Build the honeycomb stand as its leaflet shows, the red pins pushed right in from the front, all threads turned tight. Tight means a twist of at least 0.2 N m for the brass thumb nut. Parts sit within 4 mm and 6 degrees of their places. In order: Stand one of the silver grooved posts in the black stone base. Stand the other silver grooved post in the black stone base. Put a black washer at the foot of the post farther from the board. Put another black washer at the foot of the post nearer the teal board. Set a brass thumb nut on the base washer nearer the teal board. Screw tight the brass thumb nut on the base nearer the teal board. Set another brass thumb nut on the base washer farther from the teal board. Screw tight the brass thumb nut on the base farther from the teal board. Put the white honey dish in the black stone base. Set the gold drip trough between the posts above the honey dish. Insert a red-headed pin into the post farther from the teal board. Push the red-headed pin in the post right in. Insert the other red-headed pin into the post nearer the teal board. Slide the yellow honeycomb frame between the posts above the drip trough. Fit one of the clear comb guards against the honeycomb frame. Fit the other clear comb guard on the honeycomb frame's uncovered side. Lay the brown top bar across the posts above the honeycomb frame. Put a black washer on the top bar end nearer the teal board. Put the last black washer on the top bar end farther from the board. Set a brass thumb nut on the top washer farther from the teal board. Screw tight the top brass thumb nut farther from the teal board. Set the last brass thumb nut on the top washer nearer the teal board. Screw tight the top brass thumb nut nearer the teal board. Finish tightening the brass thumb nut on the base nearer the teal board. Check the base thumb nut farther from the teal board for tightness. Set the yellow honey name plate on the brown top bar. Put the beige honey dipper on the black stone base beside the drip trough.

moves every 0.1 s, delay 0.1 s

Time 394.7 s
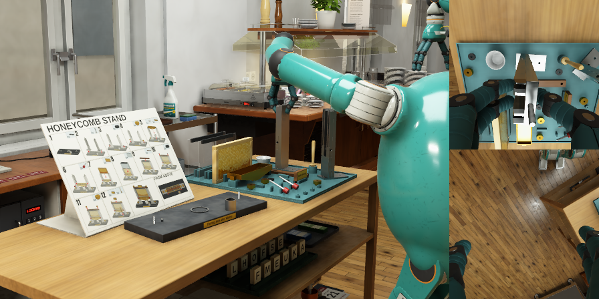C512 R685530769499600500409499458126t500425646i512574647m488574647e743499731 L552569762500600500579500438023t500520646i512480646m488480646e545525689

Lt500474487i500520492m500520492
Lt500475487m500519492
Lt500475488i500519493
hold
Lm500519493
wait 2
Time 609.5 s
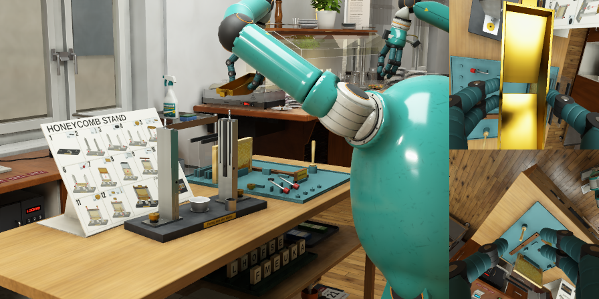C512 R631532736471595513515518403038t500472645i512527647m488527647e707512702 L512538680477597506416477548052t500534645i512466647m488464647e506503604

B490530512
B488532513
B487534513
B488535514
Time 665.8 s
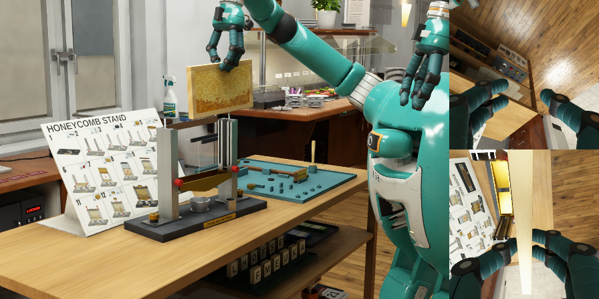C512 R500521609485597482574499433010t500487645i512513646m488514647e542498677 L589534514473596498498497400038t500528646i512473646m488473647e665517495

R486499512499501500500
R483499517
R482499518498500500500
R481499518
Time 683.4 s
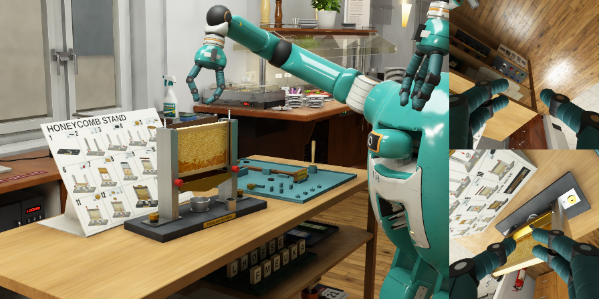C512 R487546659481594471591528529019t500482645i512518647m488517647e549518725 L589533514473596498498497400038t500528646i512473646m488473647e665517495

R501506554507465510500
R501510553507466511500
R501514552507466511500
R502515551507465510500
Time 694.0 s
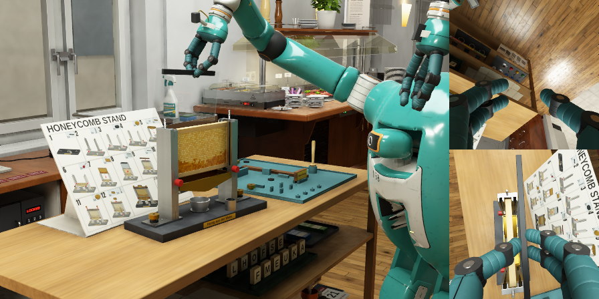C512 R483525626460588476430488570001t500490645i512508646m488508646e537511696 L589534514473596498498497400038t500528646i512473646m488473647e665517495

R501501501
R499502498502500499500
R497503497503500498500
R497503496503500497500
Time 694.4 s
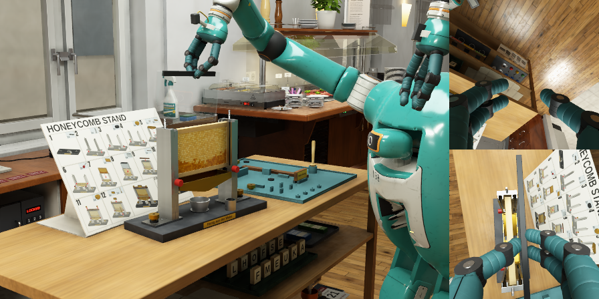C512 R483526626462590477429488570001t500491645i512508646m488508646e537511696 L589534514473596498498497400038t500528646i512473646m488473647e665517495

R497504496502500497500
R498506497
R498508498501500500500
R499508499
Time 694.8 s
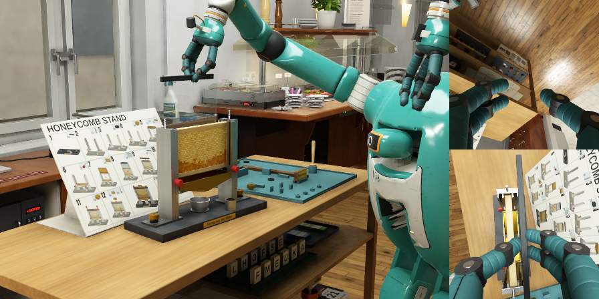C512 R482529625465591480429488569001t500491645i512508646m488508646e535512692 L589534514473596498498497400038t500528646i512473646m488473647e665517495

R500508499
R500505500
hold
hold
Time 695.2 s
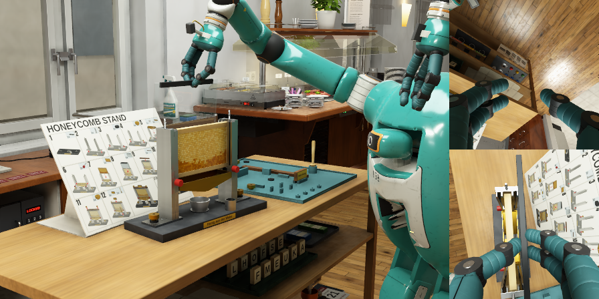C512 R481532624465591480429488569001t500491645i512508646m488508646e535513693 L589534514473596498498497400038t500528646i512473646m488473647e665517495

R501491501498500499500
R501482501497500499500
R502478501497499499500
R502479501497499498500
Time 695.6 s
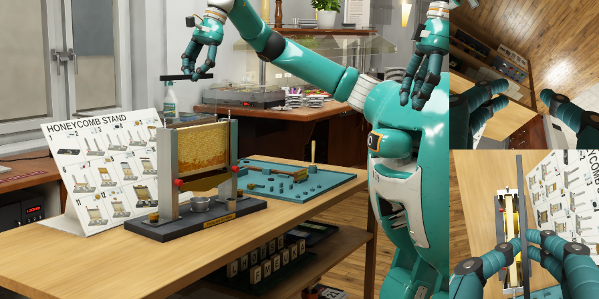C512 R482527625466591478429490570001t500490645i512508646m488508646e535512692 L589534514473596498498497400038t500528646i512473646m488473647e665517495

R501480501497499498500
R501483501498500499500
R501490500499500500500
R501496500
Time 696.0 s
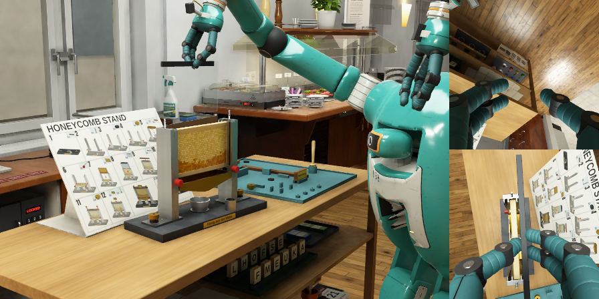C512 R482519625468591474428495569001t500491645i512508646m488508646e536509690 L589534514473596498498497400038t500528646i512473646m488473647e665517495

hold
hold
R502492501499500503500
R504486501498500507500
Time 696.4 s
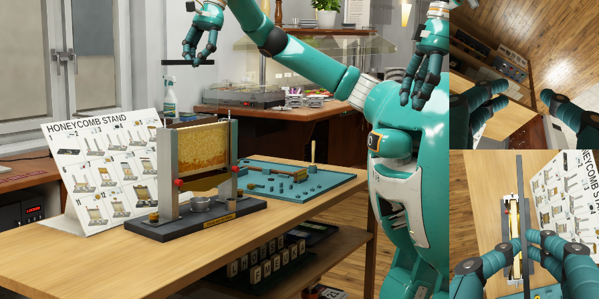C512 R482518625468591474428494569001t500491645i512508646m488508646e537508690 L589534514473596498498497400038t500528646i512473646m488473647e665517495

R505484502498500508500
R504487502499500506500
R502492501
R500497500500500501500
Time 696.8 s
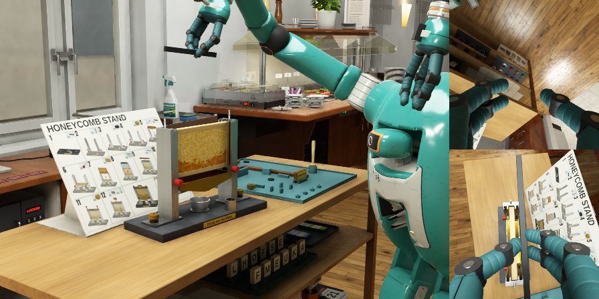C512 R484512626459587472429489569001t500491645i512508646m488508646e538507693 L589533514473596498498497400038t500528646i512473646m488473647e665517495

hold
hold
R501504502499500501500
R501508503498499502500
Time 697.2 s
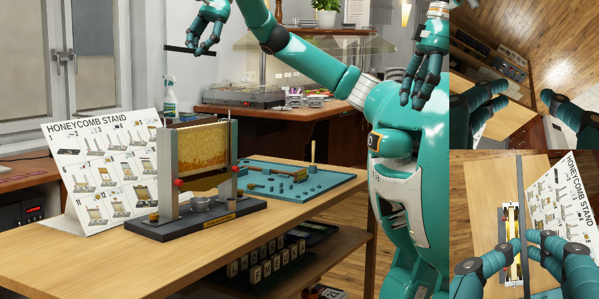C512 R484512626458586471429488569001t500491645i512508646m488508646e538507694 L589534514473596498498497400038t500528646i512473647m488473647e665517495

R501509503
R501507501
R500505500
R500502499
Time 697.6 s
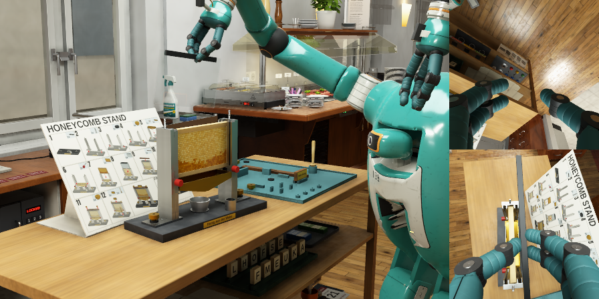C512 R484516627457585470428488569001t500491645i512508646m488508646e538509697 L589534514473596498498497400038t500528646i512473646m488473647e665517495

hold
hold
R500494500
R500489500
R501488500
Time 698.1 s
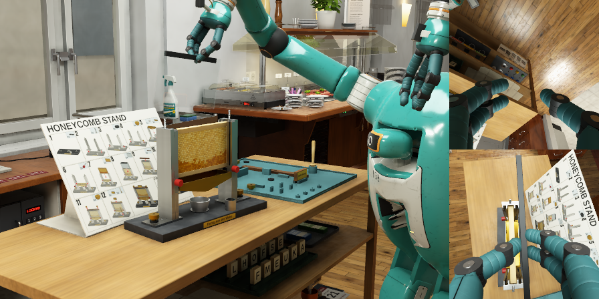C512 R484514626458585470428488569001t500491645i512508646m488508646e538508696 L589534514473596498498497400038t500528646i512473646m488473647e665517495

R501490500
R500493500
hold
hold
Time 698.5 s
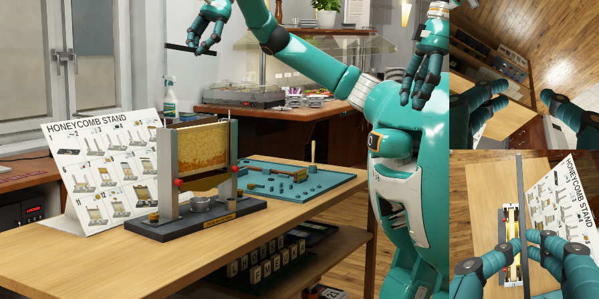C512 R484511626458585470428488569001t500491645i512508646m488508646e539507695 L589534514473596498498497400038t500528646i512473647m488473647e665517495

hold
R494502496502501494500
R490505492505502488500t500523487i500478488
R493512492504501490500
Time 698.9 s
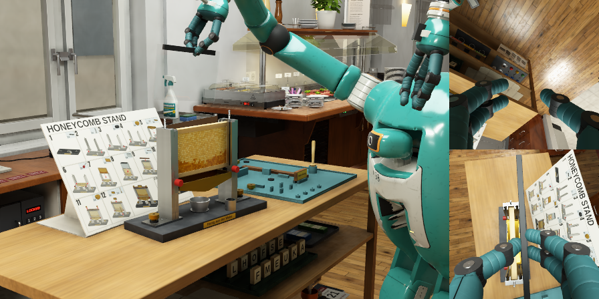C512 R482512625465590474428493569001t500490645i512508646m488508646e538506687 L589533514473596498498497400038t500528646i512473646m488473647e665517495

R498517496502500496500
R500518501
R500515502
R500509501
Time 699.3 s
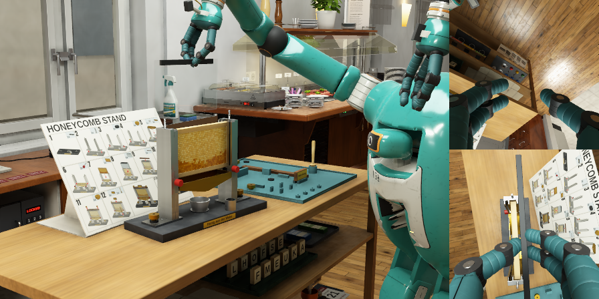C512 R482520624468592475428494569001t500490645i512508646m488508646e536509688 L589533514473596498498497400038t500528646i512473646m488473647e665517495

R500504499
R500501499
hold
hold
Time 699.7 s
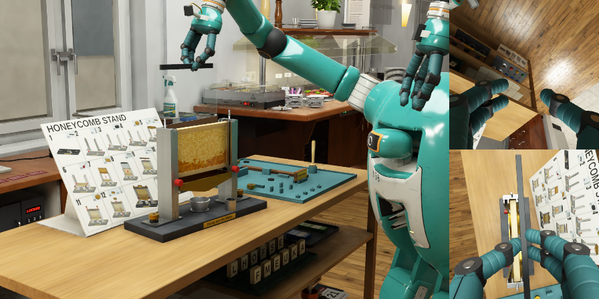C512 R481521624468592475428494569001t500490645i512508646m488508646e536509688 L589534514473596498498497400038t500528646i512473646m488473647e665517495

hold
hold
R502501503501501503500
R504503505501502506500e504499516
R505504505499501505500
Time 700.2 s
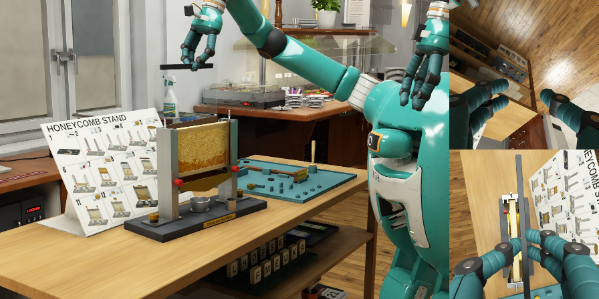C512 R482521624467591476429492570001t500490645i512508646m488508646e536509689 L589534514473596498498497400038t500528646i512473646m488473647e665517495

R504503504498500503500
R502503502
R501505500
R500506500
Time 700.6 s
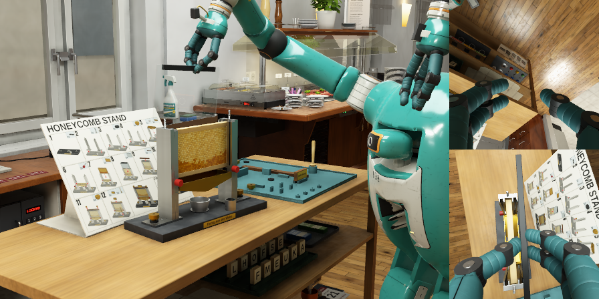C512 R483523626461589475430489571001t500490645i512508646m488508646e537510695 L589533514473596498498497400038t500528646i512473646m488473647e665517495

R500505500
R501503501
R503501503
hold
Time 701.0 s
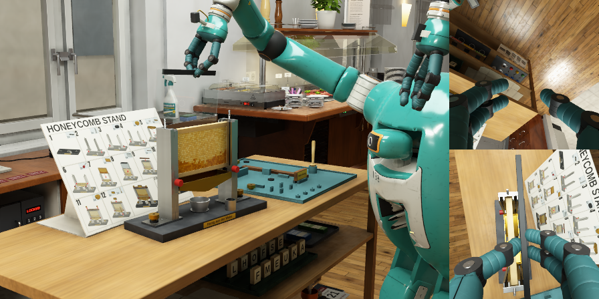C512 R483525626462589475430489571001t500490645i512508646m488508646e537511697 L589534514473596498498497400038t500528646i512473646m488473647e665517495

R501500501500500499500
R499502498501500498500
R497503496503500498500
R497503496503500498500
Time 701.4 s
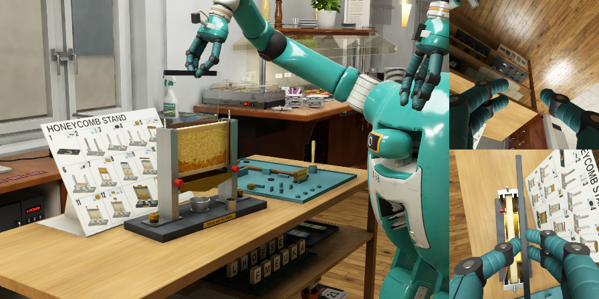C512 R483526626464590476430490570001t500490645i512508646m488508646e536511695 L589534514473596498498497400038t500528646i512473646m488473647e665517495

R497504497503500498500
R497506497
R498508498
R499509499
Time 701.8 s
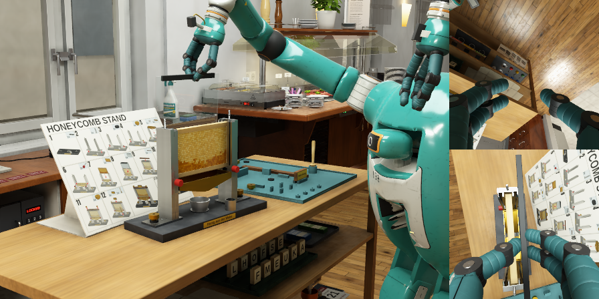C512 R482528625466592480429489570001t500490645i512508646m488508646e536512693 L589534514473596498498497400038t500528646i512473646m488473647e665517495

R499508500
R500505500
R501501500500500499500
hold
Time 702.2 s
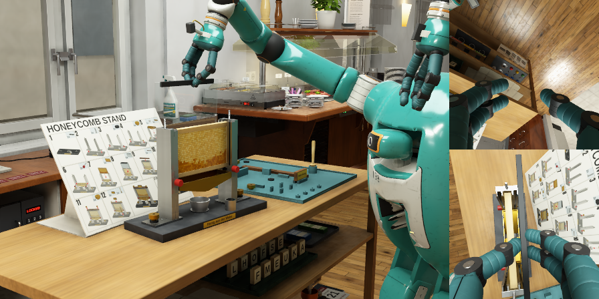C512 R482532625466592480429489570001t500490645i512508646m488508646e535513693 L589534514473596498498497400038t500528646i512473646m488473647e665517495

hold
R500491499499500500500
R499481499498499500500
R499477499498499499500
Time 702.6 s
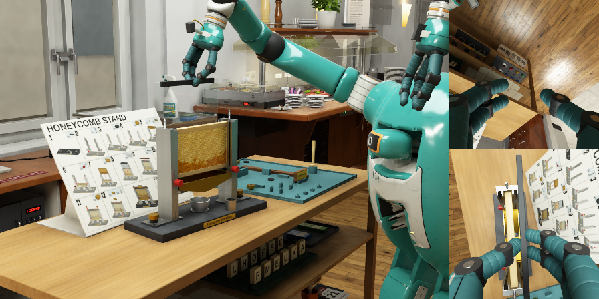C512 R482529625466592479429490570001t500490645i512508646m488508646e536511692 L588534514473596498498497400038t500528646i512473646m488473647e665517495

R500477499
R500478499498500499500
R500481498
R500489499
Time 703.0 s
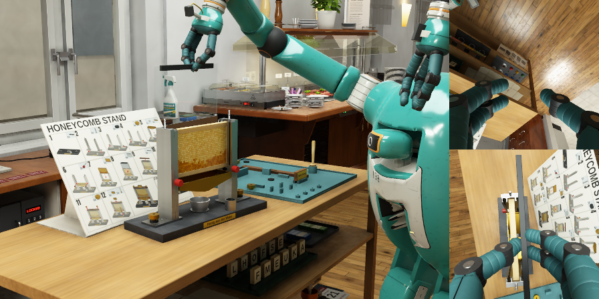C512 R482520624468592476429493570001t500490645i512508646m488508646e536508688 L589534514473596498498497400038t500528646i512473646m488473647e665517495

R500496500
hold
hold
R502493501503500501500
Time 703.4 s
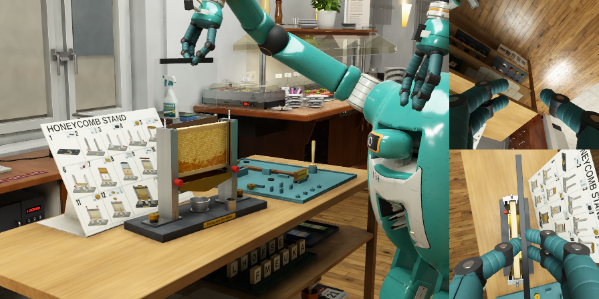C512 R482517624468592476429494570001t500490645i512508646m488508646e537507687 L589534514473596498498497400038t500528646i512473646m488473647e665517495

R504487502505500501500
R503490501
R501497501
R500500501501500500500
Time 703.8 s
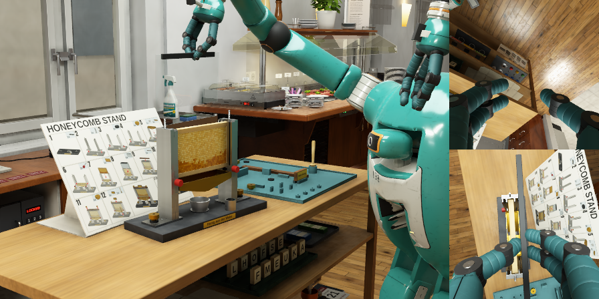C512 R483514625467592480429490569001t500490645i512508646m488508646e538505684 L589534514473596498498497400038t500528646i512473646m488473647e665517495

hold
hold
R502503501499500501500
R502507502
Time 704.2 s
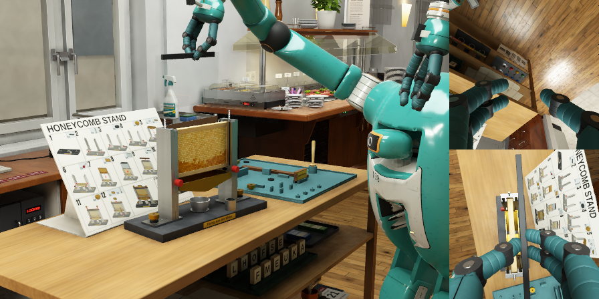C512 R483514625467593481429489569001t500490645i512508646m488508646e538504684 L589534514473596498498497400038t500528646i512473646m488473647e665517495

R501509502
R501507501
R501504500
hold
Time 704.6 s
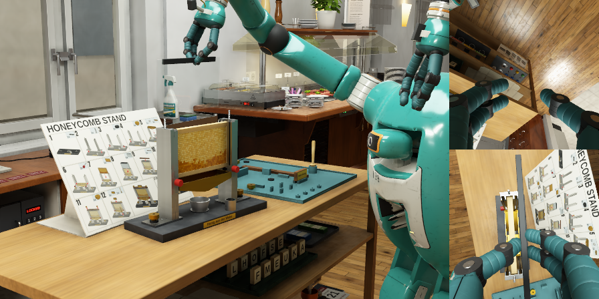C512 R483518625467592480429489569001t500490645i512508646m488508646e537507688 L588534514473596498498497400038t500528646i512473646m488473647e665517495

R500501500
hold
hold
R500499500
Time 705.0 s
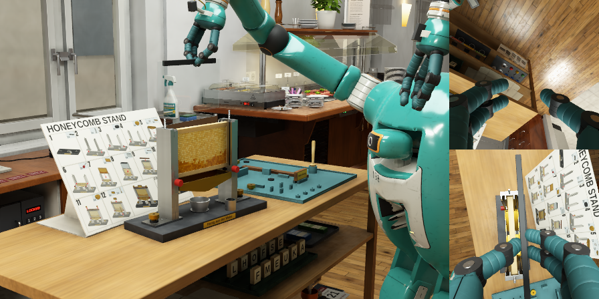C512 R483518625467592480429489569001t500490645i512508646m488508646e537507688 L589534514473596498498497400038t500528646i512473646m488473647e665517495

R500498500
R500494500
R501490500
R501488500
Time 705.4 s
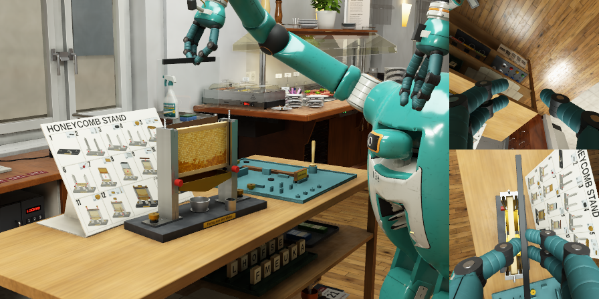C512 R483517625467592480429489569001t500490645i512508646m488508646e537506687 L589534514473596498498497400038t500528646i512473646m488473647e665517495

R501489500
R500494500
hold
hold
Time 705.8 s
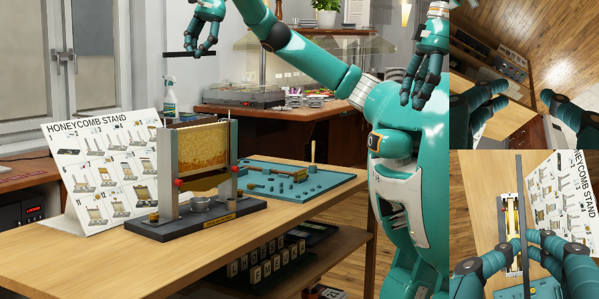C512 R483513625467592480429489569001t500490645i512508646m488508646e538504685 L589534514473596498498497400038t500528646i512473646m488473647e665517495

hold
R497502497498500499500
R494506494497499499500
R495511495498499499500
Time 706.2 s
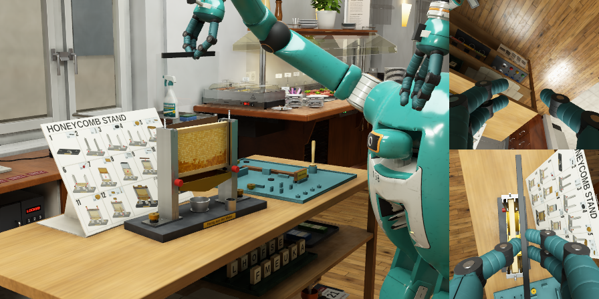C512 R482514625468592478428491569001t500490645i512508646m488508646e538505685 L589534514473596498498497400038t500528646i512473646m488473647e665517495

R499513499
R501511501
R501509501
R500506500
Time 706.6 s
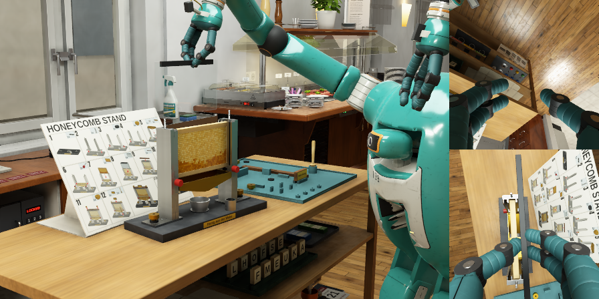C512 R482520624468592477428492569001t500490645i512508646m488508646e536508687 L589534514473596498498497400038t500528646i512473646m488473647e665517495

hold
R500501500
R500500500
hold
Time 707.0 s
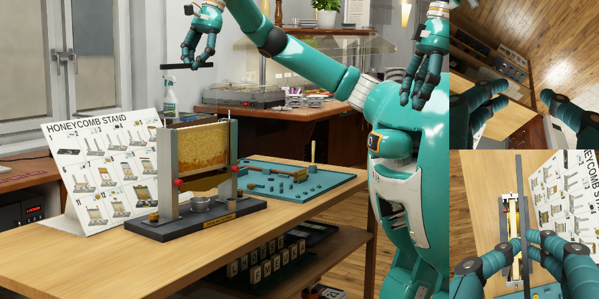C512 R482521624468592477428492569001t500490645i512508646m488508646e536508687 L589534514473596498498497400038t500528646i512473646m488473647e665517495

hold
R501503501499500503500
R502505502499501506500
R503505504498501505500
R503503503497500503500
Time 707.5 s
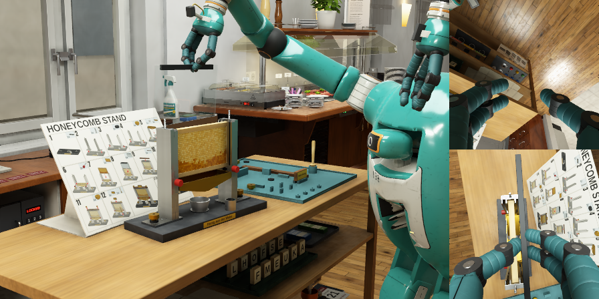C512 R482522624464590477429490570001t500490645i512508646m488508646e536510691 L589534514473596498498497400038t500528646i512473646m488473647e665517495

R502504502
R501505500
R500505500
R500504500
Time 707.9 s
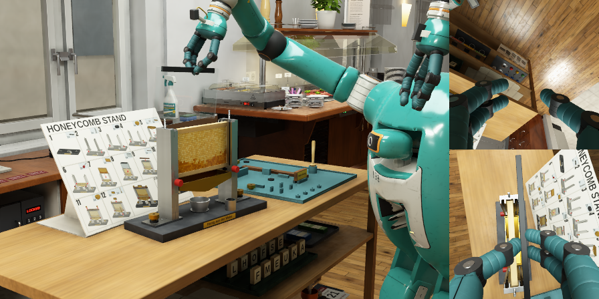C512 R483524625462589475429490570001t500490645i512508646m488508646e536511695 L589534514473596498498497400038t500528646i512473646m488473647e665517495

R501503501
R503502502
R502500502
R501500501501500500500t500522488i500478487m500479489
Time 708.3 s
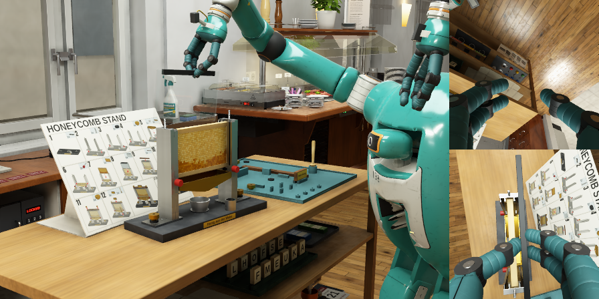C512 R483525625462589475429490570001t500490645i512508646m488508646e536512696 L589534514473596498498497400038t500528646i512473646m488473647e665517495

R499501499502500499500
R498503497502500498500
R497504496503500497500
R496505497503500497500
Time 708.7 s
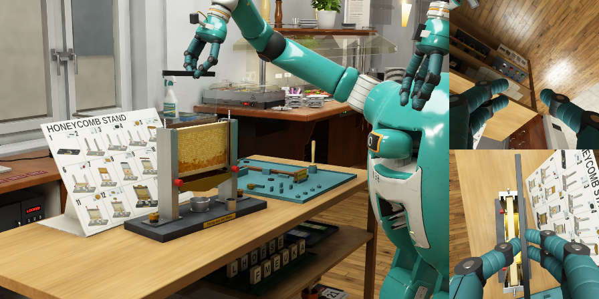C512 R483526625463590476429489570001t500490645i512508646m488508646e536512694 L589534514473596498498497400038t500528646i512473646m488473647e665517495

R497506497
R498508498
R498510499
R499510499
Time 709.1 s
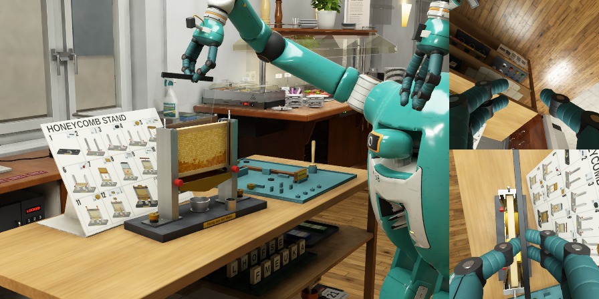C512 R482529624466591479429489569001t500490645i512507645m488508646e535513692 L589534514473596498498497400038t500528646i512473646m488473647e665517495

Rt500523488i500480490
hold
hold
hold
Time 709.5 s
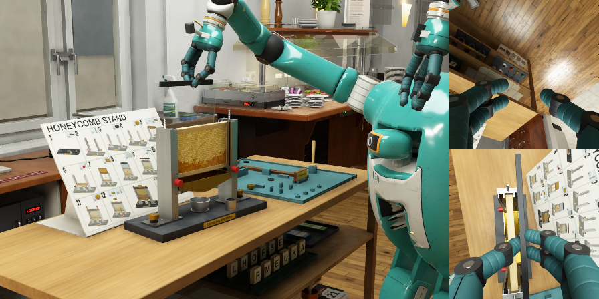C512 R481531623466592479429489569001t500490645i512508646m488508646e535513692 L588534514473596498498497400038t500528646i512473646m488473647e665517495

R500493500
R500486500500500499500
R500482500
R500482500499500499500
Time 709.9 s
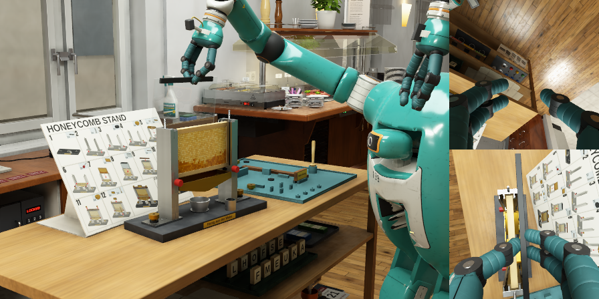C512 R481527624466592479429490569001t500490645i512508646m488508646e535511690 L589534514473596498498497400038t500528646i512473646m488473647e665517495

R501482500
R501483501
R500484501499500499500
R500486500
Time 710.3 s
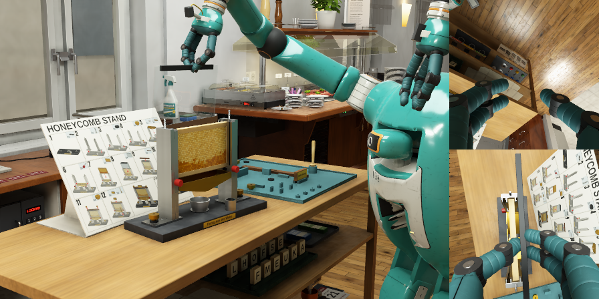C512 R482520624467592478428491569001t500490645i512508646m488508646e536508686 L589534514473596498498497400038t500528646i512473646m488473647e665517495

R500492499
R500497500
hold
hold
